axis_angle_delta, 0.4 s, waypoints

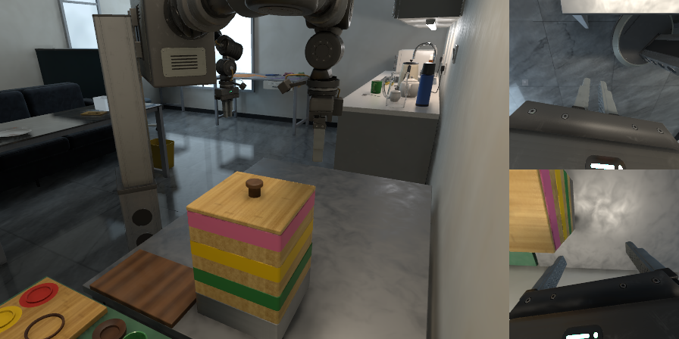R 270 -491 315, 0 0 -100, 57 82 0, 110. L 329 330 222, -1 0 -100, -90 -44 1, 16. Base. Camera -142 -1082 548, 36 85 -38, 92 -40 -1

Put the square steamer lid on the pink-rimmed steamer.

right position: 0.9 0.6 -0.3; rotation: -0.02 -0.07 1.00 1.0
left position: 0.0 0.0 0.0
base: 0.0 0.0 0.0
